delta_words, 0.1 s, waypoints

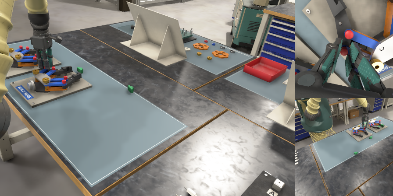R -432 574 1125, 0 100 1, -17 1 -99, 19. Base. Camera 648, 5 54 84, 100 -9 0

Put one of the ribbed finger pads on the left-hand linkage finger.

R up 10 tipaway 0 B500500500
